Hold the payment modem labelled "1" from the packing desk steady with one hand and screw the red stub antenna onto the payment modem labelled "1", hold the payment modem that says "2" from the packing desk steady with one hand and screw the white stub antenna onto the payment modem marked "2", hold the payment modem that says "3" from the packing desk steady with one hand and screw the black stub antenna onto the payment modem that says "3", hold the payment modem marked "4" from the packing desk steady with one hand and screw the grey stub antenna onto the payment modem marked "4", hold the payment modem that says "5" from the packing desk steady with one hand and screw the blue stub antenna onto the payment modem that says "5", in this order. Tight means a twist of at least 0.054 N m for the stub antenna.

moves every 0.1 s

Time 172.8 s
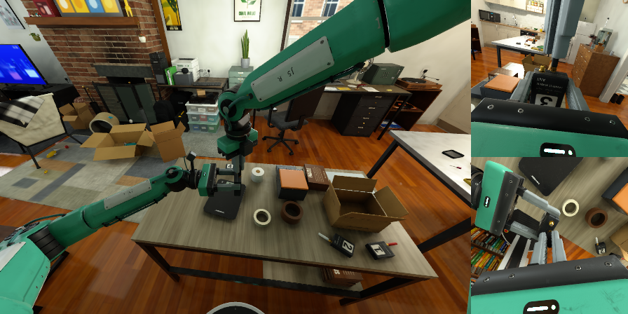C541 R501590340503600499584498555009e567485298 L503602340600500500500500400054e372609289 E500540

R501499499502560499500e499501502
R501499498502561499500e499501502
R501499498502561500500e500501502
R501499499502560500500e500502502
R501499499502560499500e500503503
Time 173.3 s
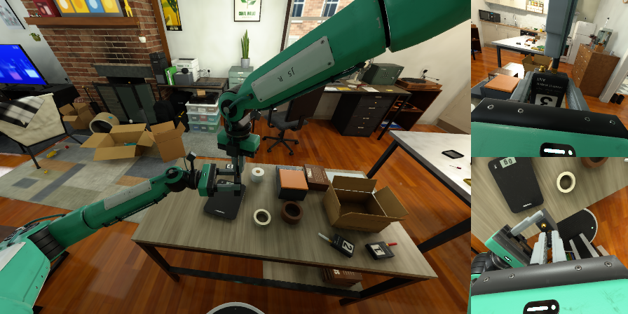C541 R501590340502600499585498448009e567485298 L503602340600500500500500400054e371609289 E500540

R501499499502560499500e499502502
R501499499502560499500e497500501
R501499499501560499500e490496496
R501499499502560499500
R501499498502558499500
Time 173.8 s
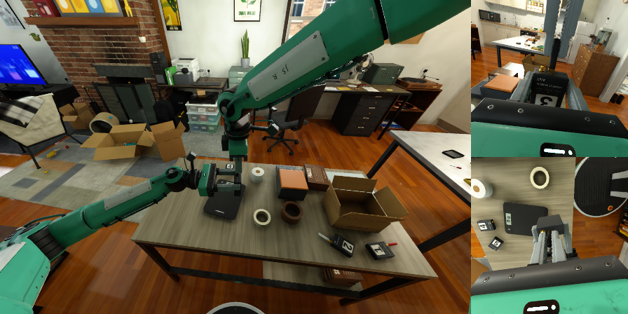C541 R501590340503600499491499400009e562482294 L503602340600500500500500400054e371609289 E500540

R500499498501538500500
R501499499500515500500
hold
hold
hold
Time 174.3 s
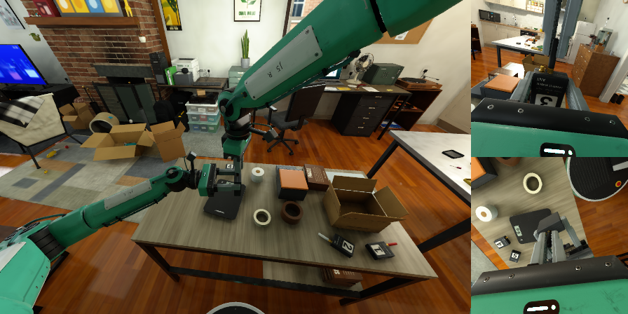C541 R501590340503600498468499405009e557479291 L503602340600500500500500400054e371609289 E500540

hold
hold
R501499498
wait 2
R502499499501500500507
hold
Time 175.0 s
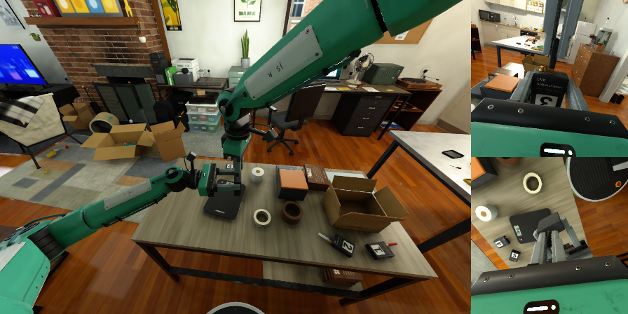C541 R501590340503600499468500405009e557479291 L503602340600500500500500400054e372609289 E500540

R501499498
hold
R501499499500497501500
R501499499499478501500
R501500499498455501500
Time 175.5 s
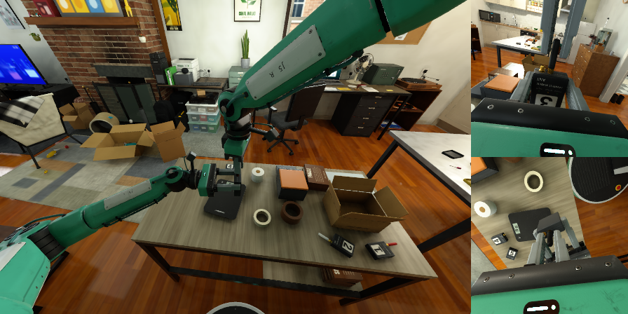C541 R501590340502600499481500402016e560480292 L503602340600500500500500400054e372609289 E500540

R502500499498443501500e537526530
R502500499499440501500e539531532
R502499499499440501500
R501499499499440501500
R500499498499440500500
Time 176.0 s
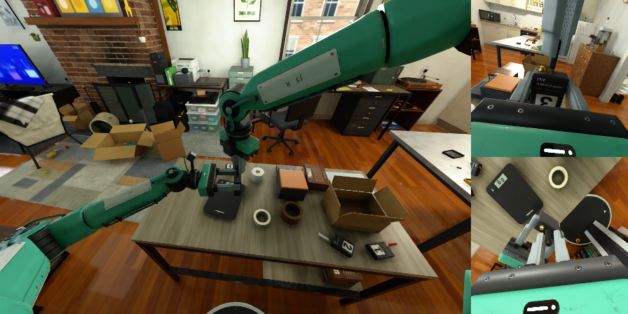C541 R501590340502600499578498438016e577493305 L503602340600500500500500400054e371609289 E500540

R500500498498440500500
R501500499498441501500
R501500500498441501500e513523514
R501499499498440501500
R500499498498440501500
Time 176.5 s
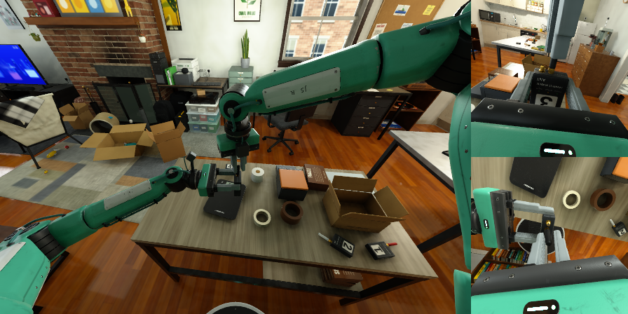C541 R501590340503600499590498543016e585506313 L503602340600500500500500400054e371609289 E500540

R501500499499441501500e509521511
R501500499499440501500
R501499498498440501500
R501499498498440501500e505521509
R501500499498440501500
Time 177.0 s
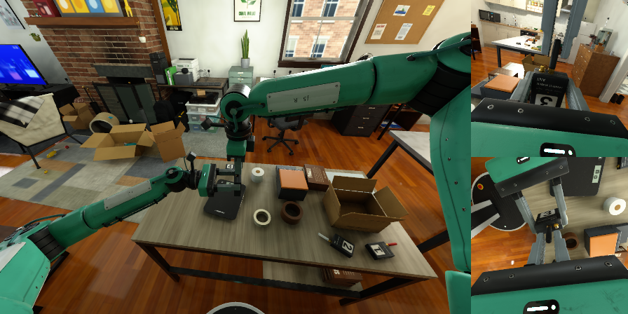C541 R501590339502600499502501600016e590517318 L503602340600500500500500400054e371609289 E500540

R501500499498441500500e503518507
R500499499498440500500
R500499499498440501500e502517507
R501499499498441501500
R501500499499440501500
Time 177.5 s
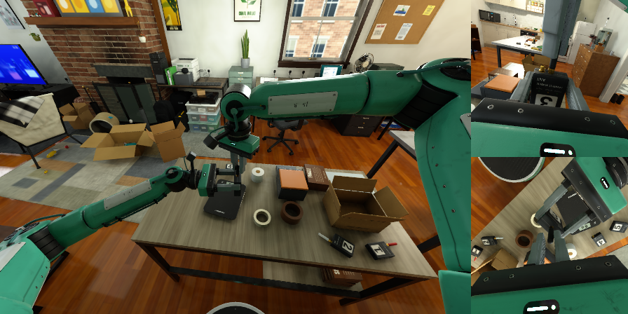C541 R502590340503600499417503556016e592525321 L503602340600500500500500400054e371609289 E500540

R500500498498440501500e501515505
R501499498498440500500
R500499499498440500500
R500499499498440501500e500514504
R501500499498440501500
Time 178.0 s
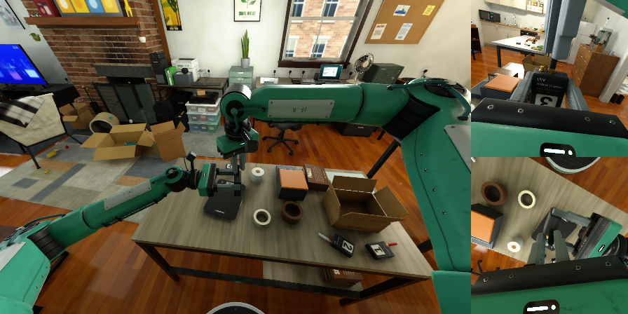C541 R501590340502600499419501441016e592533324 L503602340600500500500500400054e371609289 E500540

R502499499499443500500
R501499499499463500500
R500499498500486500500
hold
R500499499500500500500
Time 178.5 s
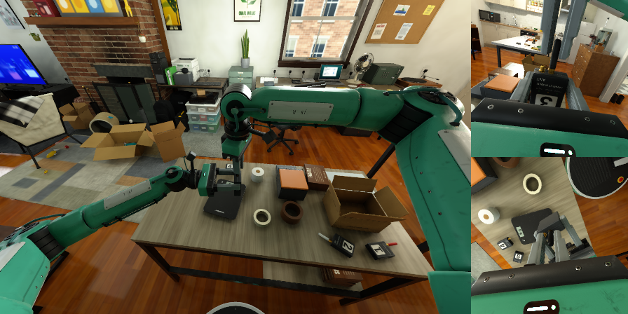C541 R501590339503600499463500407016e592536325 L503602340600500500500500400054e371609289 E500540

R501499499
R501500499500500500497
hold
R501499499500500500497
hold
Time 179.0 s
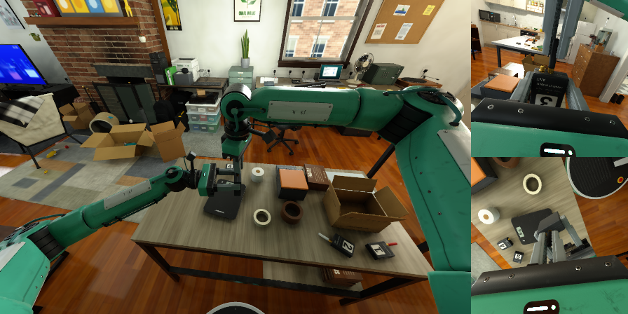C541 R501590340503600499463500407010e592537325 L503602340600500500500500400054e371609289 E500540

R501499498500500500497
hold
R501499499500503500500
R500499499501523500500e500494499
R500499499502546500500
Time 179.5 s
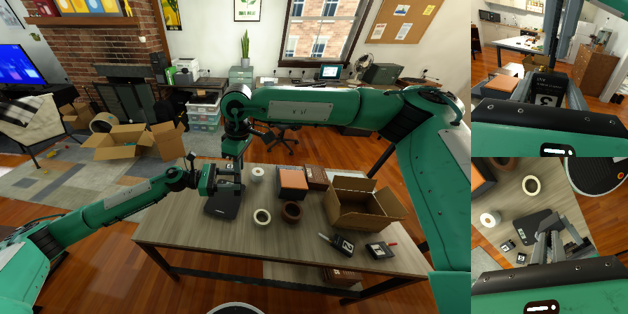C541 R501590340503600499451500413009e592536324 L503602340600500500500500400054e371609289 E500540

R501499499502557500500e499488497
R501499499502559500500
R501499499502560499500
R501499498502561499500e498486496
R501499499502561500500
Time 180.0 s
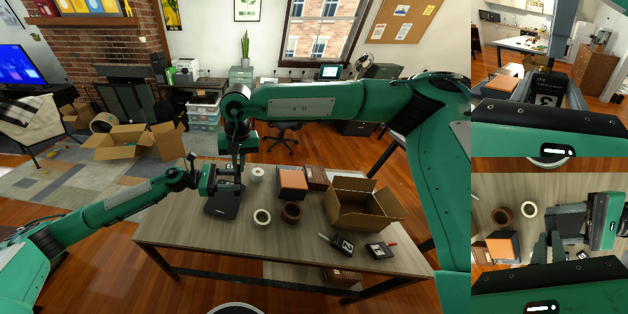C541 R502590340503600499400503504009e592529322 L503602340600500500500500400054e371609288 E500540

R500499499502561500500
R501499499502560500500e496485495
R501499499502560499500
R501499498502560499500
R500499498502561500500e495484494
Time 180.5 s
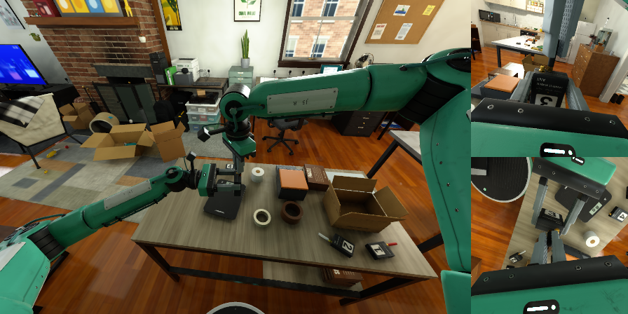C541 R501590340503600499450502587009e590520320 L503602340600500500500500400054e371609289 E500540

R501499499502560500500
R501499499502560499500
R501499499502560499500e492482493
R501499499502561500500
R501499498502561499500
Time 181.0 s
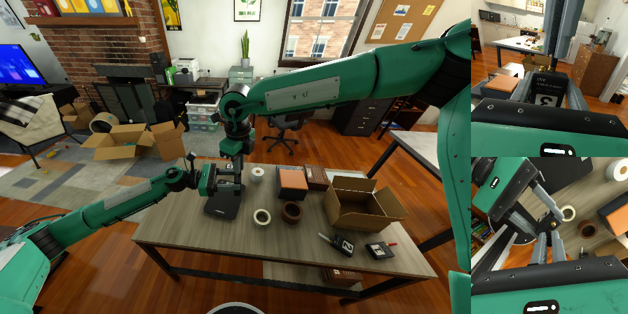C541 R501590340503600499556500583009e587510315 L503602340600500500500500400054e371609289 E500540

R501499498502560499500e489479490
R501499499502560499500
R500498499502560499500
R501499499502560499500e485479487
R501499499502560499500
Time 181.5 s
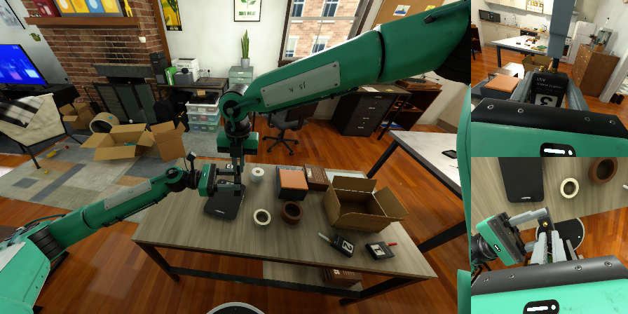C541 R501590340503600499597497475009e581498309 L503602340600500500500500400054e371609289 E500540

R501499498502560499500
R500499498502560499500
R501499499502560499500
R501498499502560500500
R501498499502561499500
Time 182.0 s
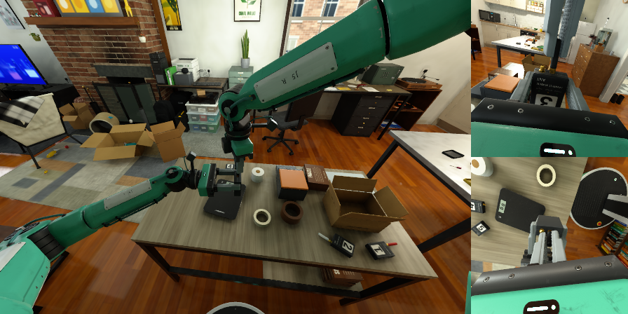C541 R502590340502600499519498402009e571487300 L503602340600500500500500400054e372609289 E500540

R501499499502558499500
R501499499501537500500
R501499499500514500500
R502499499500503500500
hold
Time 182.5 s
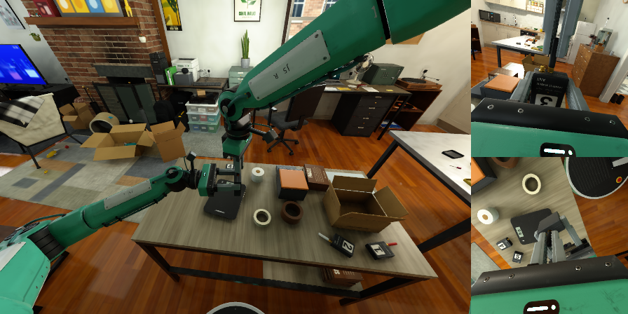C541 R502590340502600499463500407009e563482294 L503602340600500500500500400054e372609289 E500540

hold
R500499498500504500500
R500499498501508500500
R501500499501506500500
hold
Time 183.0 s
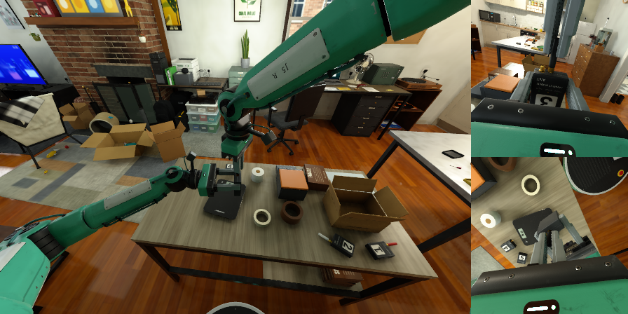C541 R501590340502600499456501410009e562481293 L503602340600500500500500400054e372609289 E500540

hold
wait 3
R502499499
hold
hold
R501499499
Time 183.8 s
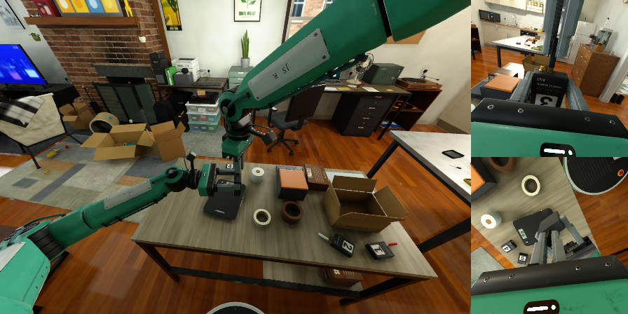C541 R502590340502600499456500410009e562481293 L503602340600500500500500400054e372609289 E500540

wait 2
R501496499
R501493499
R501490499
R501490499500497500500
R501494500500478500500
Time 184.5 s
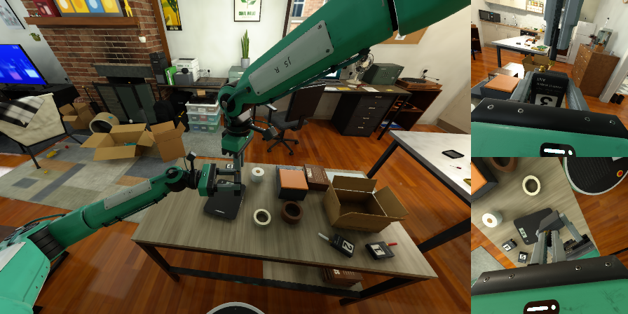C541 R502587340503600499458500409009e563480292 L503602340600500500500500400054e372609289 E500540

R502498501500456500500
R502500502500446500500
R502499502500445500500
R500499502500445500500
R499499501500445500500e518520517
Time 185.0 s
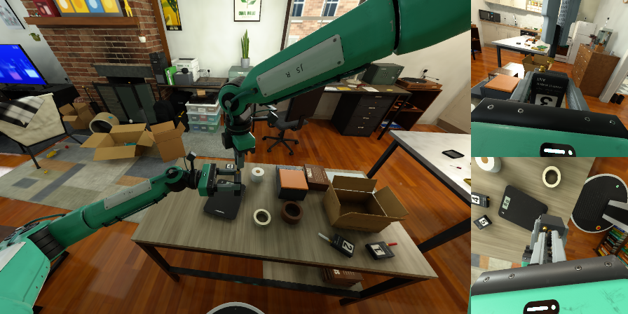C541 R502586341503600501538500407009e574488301 L503602340600500500500500400054e371609289 E500540

R499500501500444500500
R500500501501444500500
R500500501501445500500
R499499500500445500500e514521515
R499499499500444500500
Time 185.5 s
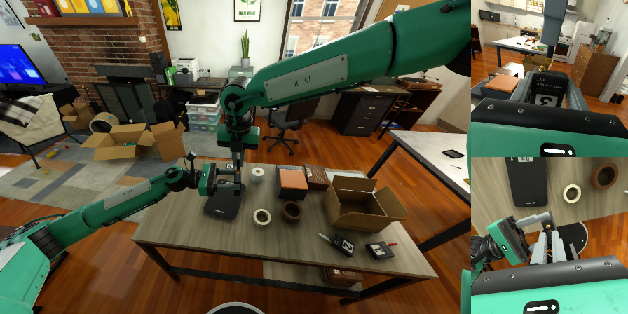C541 R501586342500600504599500485009e584499309 L503602340600500500500500400054e371609289 E500540

R499499499500444500500
R499500499500445500500
R499500499500445500500e508521511
R499499499500445500500
R499499499500444500500
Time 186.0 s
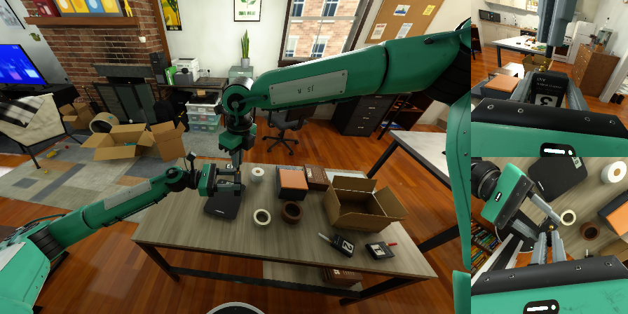C541 R500586342497600503555500583009e589510315 L503602340600500500500500400054e371609289 E500540

R500500498500444500500e505521510
R501500498500444500500
R501499498500444500500
R501499498500445500500e501518508
R501499498500445500500
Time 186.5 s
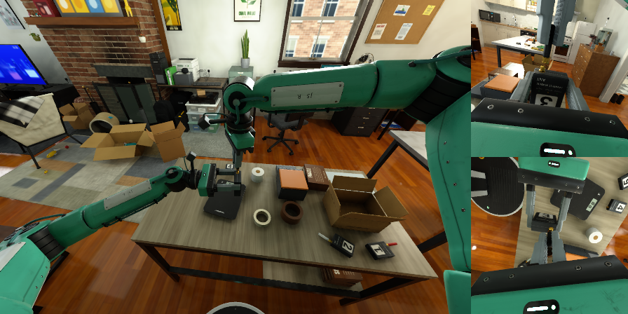C541 R500586342496600499466499594009e592521319 L503602340600500500500500400054e371609289 E500540

R501499498500444500500
R502500499500444499500e499516507
R502500499500444499500
R502499499500444500500e498513505
R502499500500445500500
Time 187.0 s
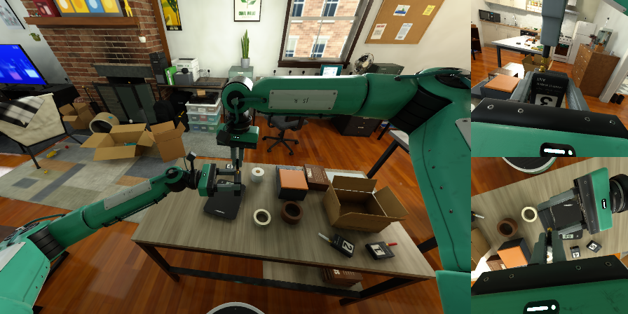C541 R500586342499600497402500518009e592529322 L503602340600500500500500400054e371609289 E500540

R503499501500445500500
R502499501500448500500e498510504
R502500499500467499500
hold
R500499498
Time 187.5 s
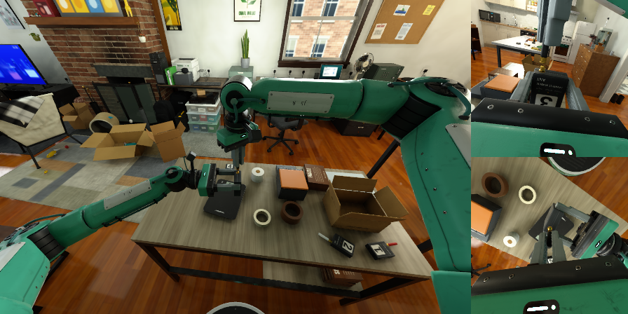C541 R501586342502600498419500442009e592532324 L503602340600500500500500400054e371609289 E500540

R500499499500500500500
hold
R501499499
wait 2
R501500498
hold
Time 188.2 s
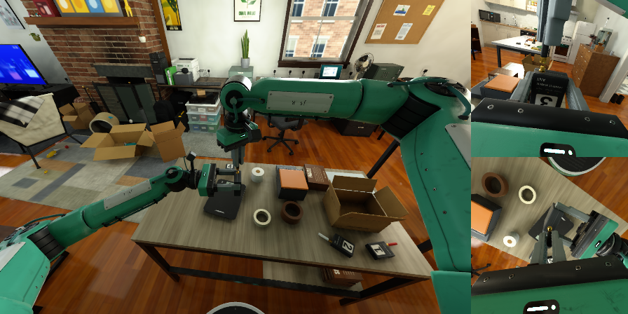C541 R501586343502600497419500442009e592532324 L503602340600500500500500400054e371609289 E500540

R502501498
hold
R501501499
R501501499
R501502499
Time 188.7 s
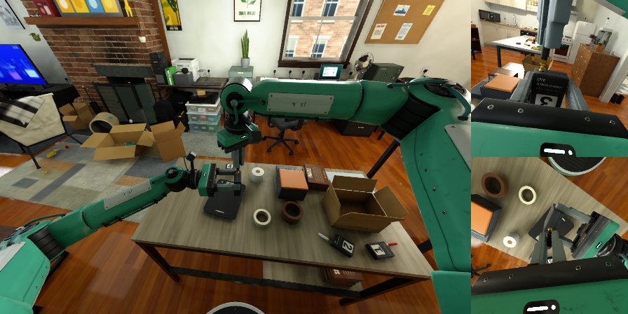C541 R501587342502600497419500442009e592533324 L503602340600500500500500400054e371609289 E500540

R501502499
R500501499
R500500499
R500500499501501501500
R501500499501507501500
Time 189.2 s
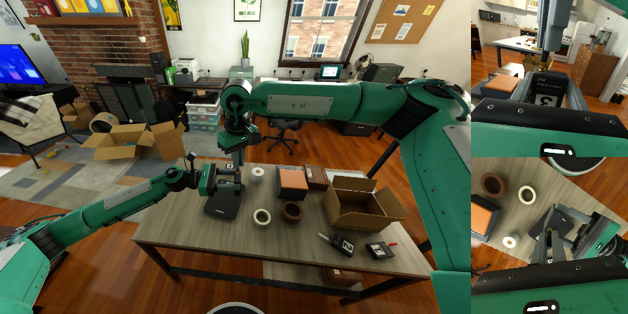C541 R501588342502600498418500442009e592533324 L503602340600500500500500400054e371609289 E500540

R501500499500512500500
R501499499500516500500
R500499499500518500500
R500500498500518500500
R500500498500518501500
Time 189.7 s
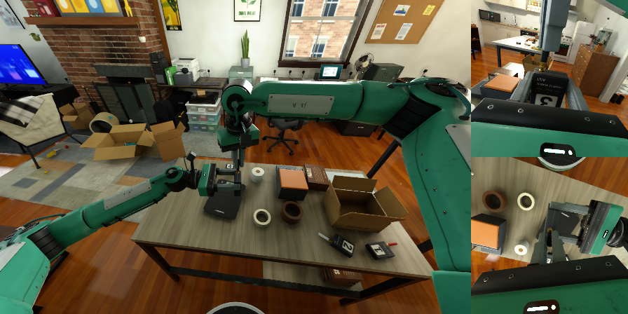C541 R501588342501600497405500468009e592532323 L503602340600500500500500400054e371609289 E500540

R500499499500518501500
R501499499500518500500
R500500499500519500500e500495499
R500500499500519501500
R500499499500518501500
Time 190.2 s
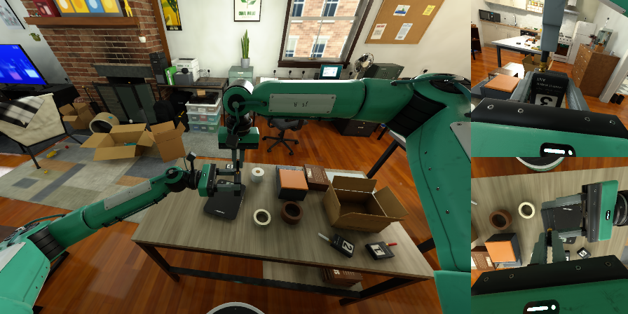C541 R501589342499600497400499502009e593530323 L503602340600500500500500400054e371609288 E500540

R501500499499518500500
R500500499499518500500
R500500499500518500500
R500499499500517501500
R501499499500516501500e500495498
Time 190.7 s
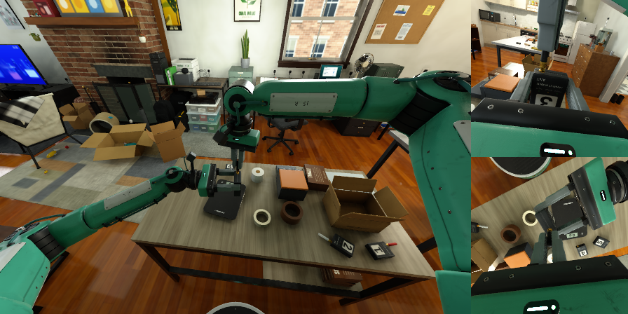C541 R501589342497600496406499535009e593529322 L503602340600500500500500400054e371609288 E500540

R501498499500511500500
R500497499500505500500
R500497499 L500499499
hold
R501498499501500500500
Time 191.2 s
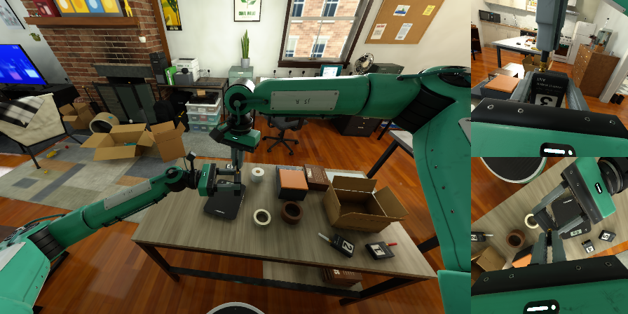C541 R500588342496600496410499544009e593527322 L503602340600500500500500400054e371609289 E500540

hold
hold
R501497499500500500519
hold
R501498499
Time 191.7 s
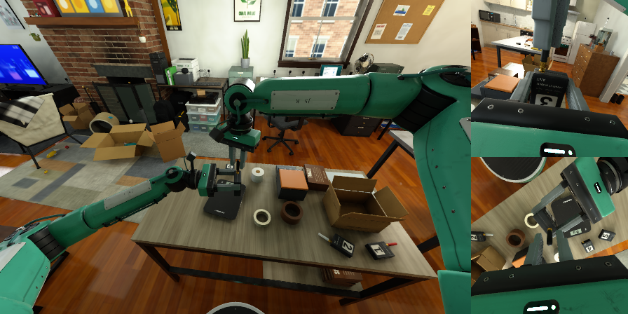C541 R500588342497600497410498544023e593527321 L503602340600500500500500400054e371609289 E500540

hold
R501500499501489500500
R501501499502470500500
R501503500502457500500
R501503500502453499500e498511504
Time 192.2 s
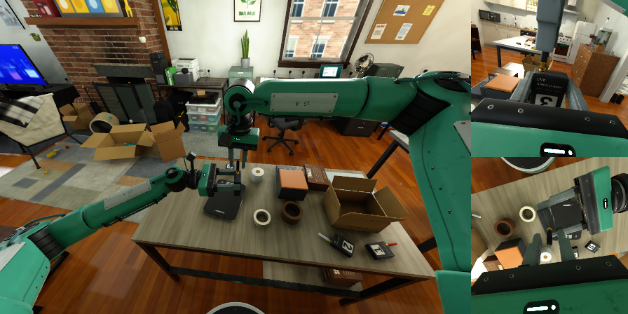C541 R501588343498600498400498509028e593530323 L503602340600500500500500400054e371609289 E500540

R501503500503452499500
R501502500503451499500
R502501500502451499500e499509503
R501500499501452499500
R501500498500461499500
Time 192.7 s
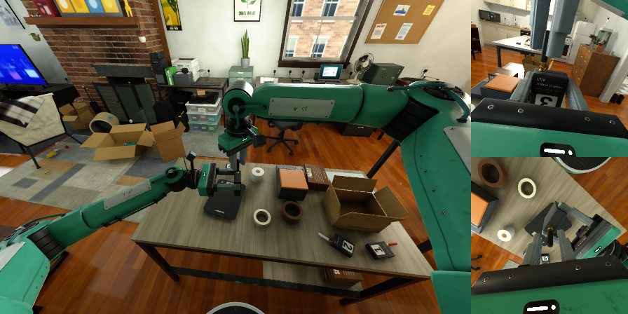C541 R501589343500600501431501427028e593535324 L503602340600500500500500400054e371609289 E500540

R501500498500476500500
R500499499500487500500
R500499499500490500500
R501499499500491500500
R501499499500491500500
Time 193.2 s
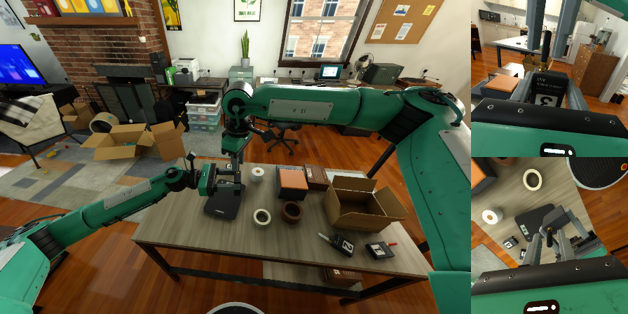C541 R501589343500600501457501410028e593537325 L503602340600500500500500400054e371609289 E500540

R501499499500491500500
R501499499500491500500
R500499498500490500500e498509503
R498499497500489499500e494544510
R500500499500492500500e490565512
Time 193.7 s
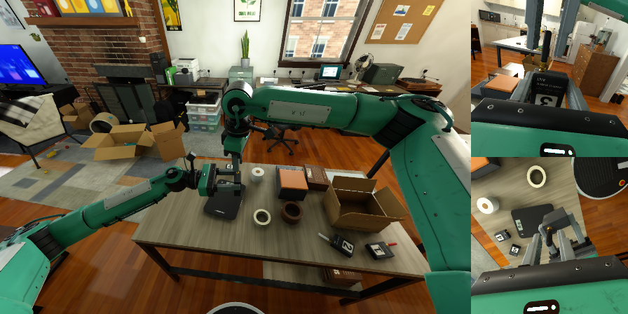C541 R500589343500600501474501403028e592545327 L503602340600500500500500400054e371609289 E500540

Re495544506
hold
hold
hold
R501499499
